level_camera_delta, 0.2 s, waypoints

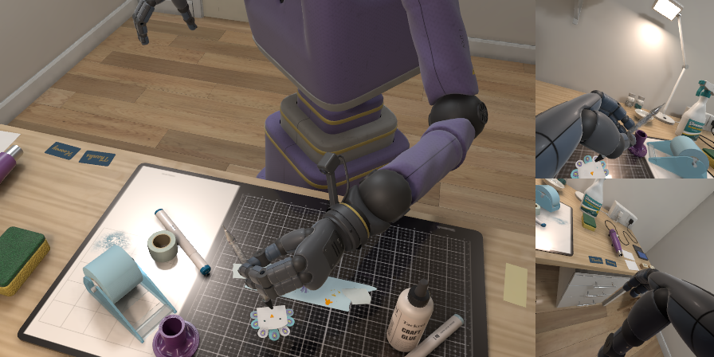R -199 437 881, 0 100 0, -88 0 -47, 83, tips 17 -11 104, 26 92 107, 7 92 107. L -18 494 350, -91 41 -2, 8 23 97, 3, tips 17 -31 105, 26 -49 106, 7 -49 106. Camera 1338, 0 69 72, 100 0 0

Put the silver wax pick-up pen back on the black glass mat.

R500500500500500500500 L501496513493511490498t505469484i500522487m500513493
